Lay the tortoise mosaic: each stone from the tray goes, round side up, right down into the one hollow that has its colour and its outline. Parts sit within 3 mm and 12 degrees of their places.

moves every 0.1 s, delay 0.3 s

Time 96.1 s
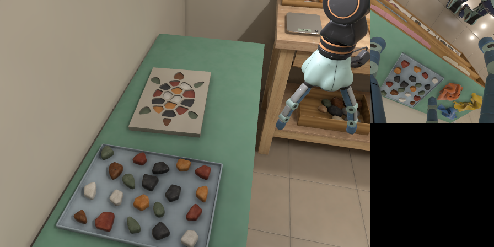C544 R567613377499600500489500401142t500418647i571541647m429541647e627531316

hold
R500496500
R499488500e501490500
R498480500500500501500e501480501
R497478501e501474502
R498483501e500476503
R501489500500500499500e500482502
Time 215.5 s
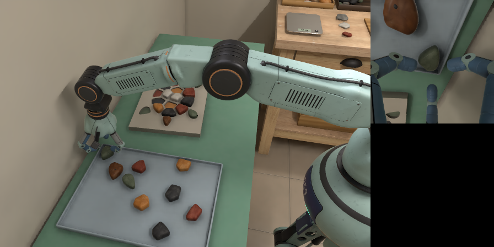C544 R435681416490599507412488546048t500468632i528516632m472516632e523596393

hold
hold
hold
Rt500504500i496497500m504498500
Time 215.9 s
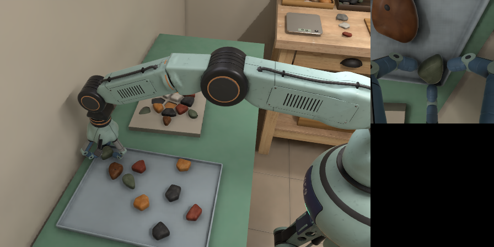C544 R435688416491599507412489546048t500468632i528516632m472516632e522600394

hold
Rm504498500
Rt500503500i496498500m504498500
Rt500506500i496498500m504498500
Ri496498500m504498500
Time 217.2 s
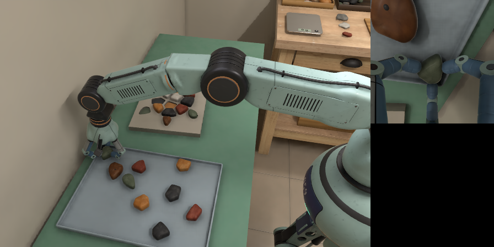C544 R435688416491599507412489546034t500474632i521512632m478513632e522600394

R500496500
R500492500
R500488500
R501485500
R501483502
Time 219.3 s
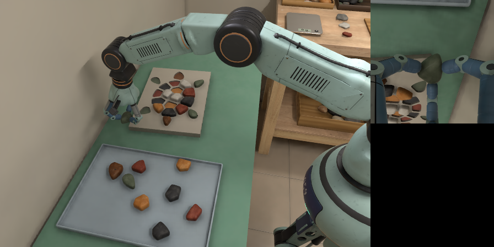C544 R451674446492599508428489569034t500474633i521512632m479512632e532582408

R508509515501504500500
R503505505501502500500
hold
hold
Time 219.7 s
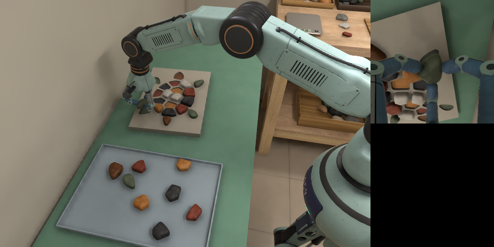C544 R461677463494599508441490580034t500474633i521512632m478512632e536585418

hold
R498508501
R497517501
R498517501499500500500
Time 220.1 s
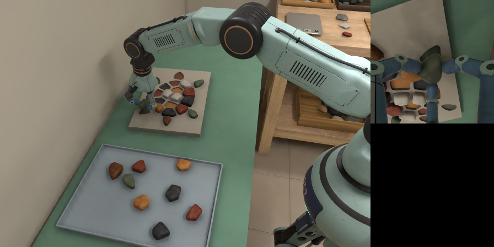C544 R462679466494599509443489582034t500474633i521512632m478512632e536585418

R499511500m505494496
R500507500500500501500
R500504500
hold
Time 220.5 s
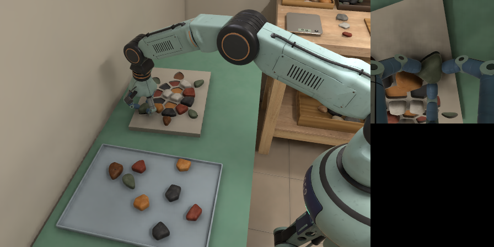C544 R461685466494600508443490582034t500474633i521512632m478512632e535590419

hold
R500501500t500503499i497498499m503497499
R500502500t500500501i499500500m501500500
R500501500t500498500i502501500m498501500
R500500500t500495500i504502500m496502500
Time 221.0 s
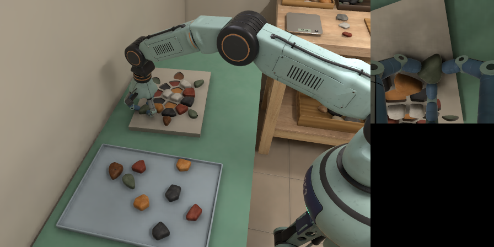C544 R461686466494599508443489582034t500474633i521512632m478512632e535590419

R500498500t500494500i507504500m494503500
R500494500m495503500
R499485497500501500500t500498500
R498479492500503500500
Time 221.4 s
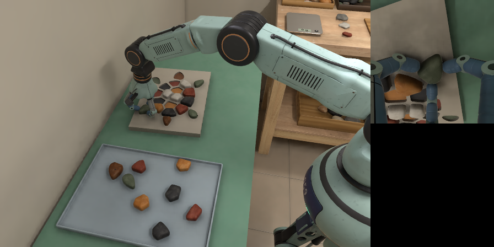C544 R462686466494599508443489582038t500472633i522513632m477513632e535590419

R495478477499506500500
R491480461498511499500t500501500
R488484445497515499500
R486488436497518499500
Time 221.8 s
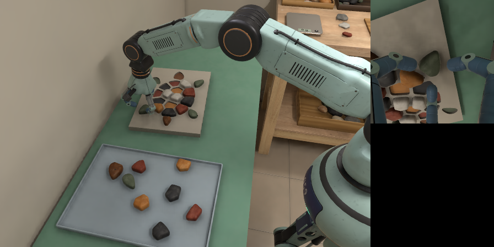C544 R461679463493599509446489584049t500467633i528516632m472516632e535586418

R484492432497519499500
R484496432497519499500
R484501430496520499500
R484505432497519499500
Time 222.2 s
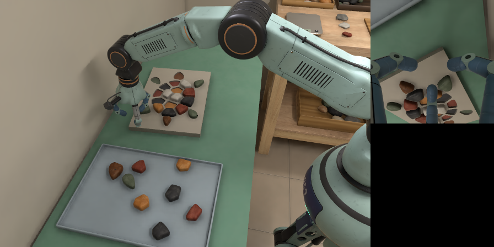C544 R455673439496600506467493594048t500468633i528516632m472516632e533578407

R486510439497517499500
R488514447498515499500
R492513466498510500500
R496510483499505500500
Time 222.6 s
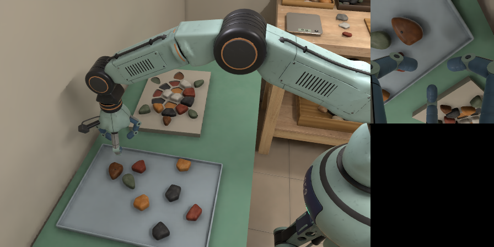C544 R449673413498600503492497600048t500468633i528516632m472516632e528578393

R499505494
hold
hold
hold
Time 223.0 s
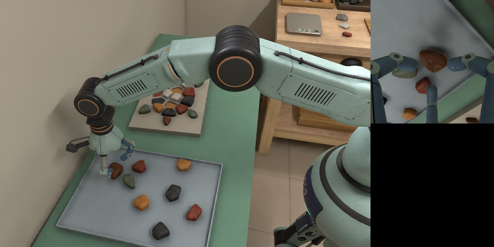C544 R445679396500600501508499600048t500468633i528516632m472516632e525583385

hold
R500506501t500499502i505503507m495503507
R500512501499501500500t500495506
R500515500
R500516500500500500500
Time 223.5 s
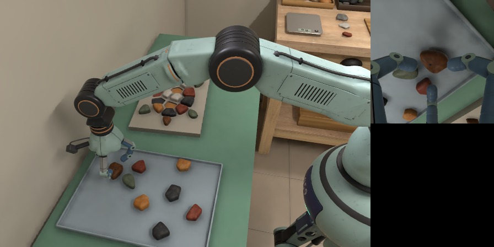C544 R445679396500600501508499600048t500468633i528516633m472516632e525583385

R500513499t500498502
R500509500t500499500
R500505500
hold
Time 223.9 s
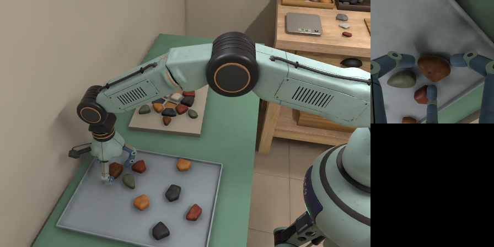C544 R445685396500600500508500600059t500463639i533519639m467519639e524586386

Rt500499500
hold
Rt500502499i495497494m505498494
Rt500506494
Ri496498494m505498494
Rt500503496i496498497m504497497
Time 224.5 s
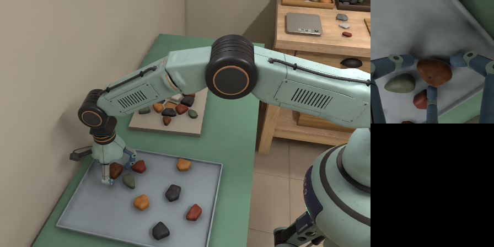C544 R445687396500600500508500600060t500462639i533519639m467519639e523588386

Ri496498499m504497499
Rt500501499i496498500m500499500
Rt500502499i500501500m499501500
Rt500503500i500500499
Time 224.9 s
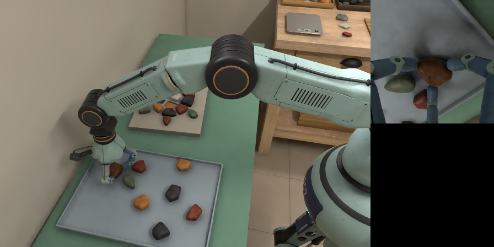C544 R445687396500600500508500600048t500468633i528516633m472516633e523588386

Rt500499501i498499499m502500499
R500499500t500502501i494496498m506497498
R500498500t500502500
R500494500t500503499i493497497m506497498
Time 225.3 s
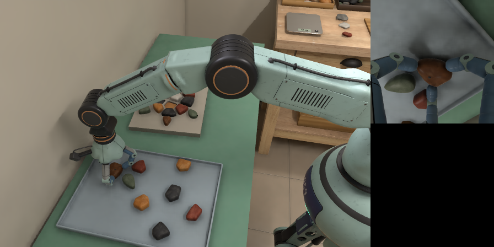C544 R445687396500600500508500600046t500469633i526515633m472516633e523588386

R500491500t500504498m507497497
R500486500i492497496m508496497
R500483501t500505498i491496496m509496496
R501483503i490496495
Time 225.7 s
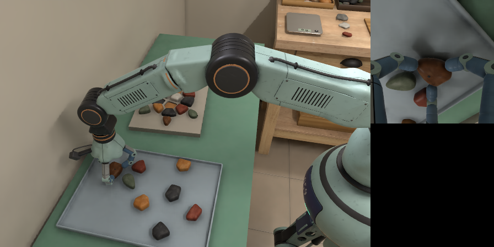C544 R445686396500600500508500600045t500469634i526514633m473515633e524587386

R502487505t500506498i490495495m510495495
R501493503t500507497i489495494m511495494
R500497501i488494494m512494494
hold
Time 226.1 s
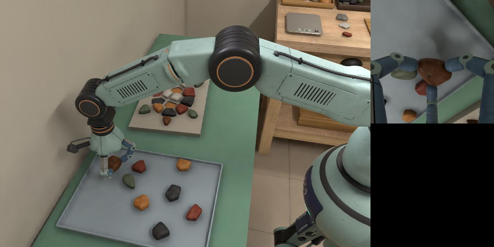C544 R445680397500600500508500600045t500469634i526514633m473515633e525583386

Rt500508496i486494493m513493493
R500498500
R501492502500497500500t500510496i485493492m515493493
R503487505500493500500
R506488513500482500500
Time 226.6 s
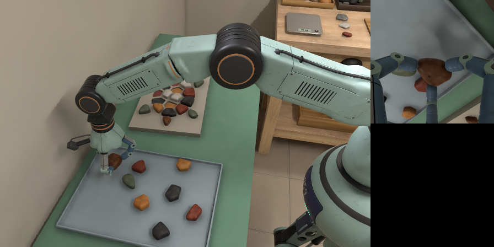C544 R445678398500600500508500600045t500469634i526514633m473515633e525582386

R510493522500470500500
R513497529500460499500
R515499533500454499500
R515499535500452499500
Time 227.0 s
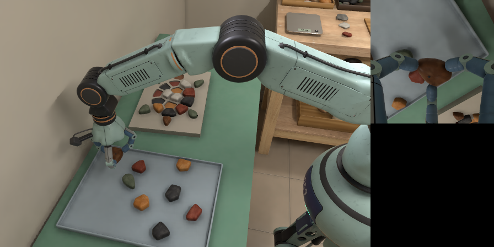C544 R447673402499600500488500599045t500469634i526514633m473515633e527579387

R516499536500450500500
R516500535500450500500
R515500535500450499500
R515500535500450499500
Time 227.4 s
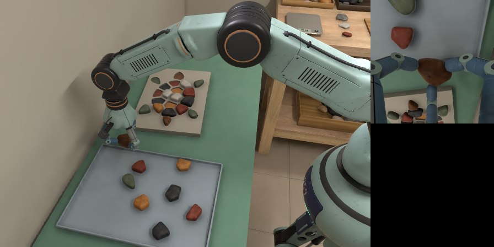C544 R454673416500600500428500569045t500469634i526514633m472515633e530575394

R516500536500450499500
R516500535500450499500
R516500535500449500500
R515499535500450500500
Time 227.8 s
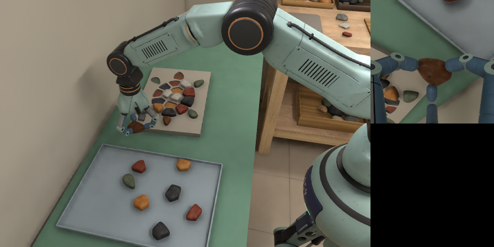C544 R461673431500600500400500502045t500469634i526514633m472515633e534572402

R515499535500451499500
R515500535500451499500
R515500534500451500500
R514500530500457500500
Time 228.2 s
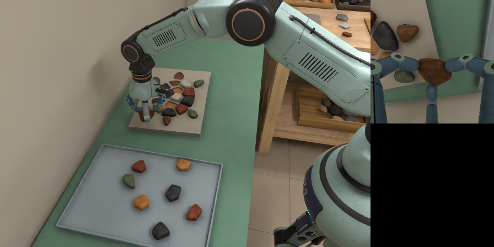C544 R468673447500600500425500433045t500469634i526514633m472515633e537572409

R511500525500464500500
R507502516500476500500
R504503508501488500500
hold
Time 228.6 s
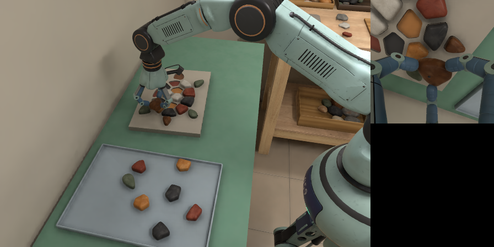C544 R474673460500600500484500401045t500469634i526514633m472515633e540573417

hold
R500500500500500500500
hold
hold
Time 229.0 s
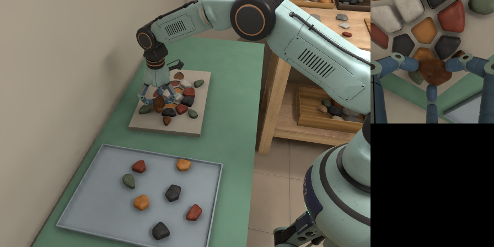C544 R476674464500600501501501400045t500469634i526514633m472515633e541574419

hold
B500498500
B499493500
B498488500
B498483500
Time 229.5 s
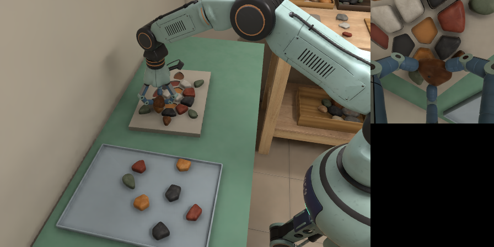C544 R476674464500600501501501400045t500469634i526514633m472515633e541574419

Rt500509495i485494493 B498479500
B497475500
B497472500
B496468501
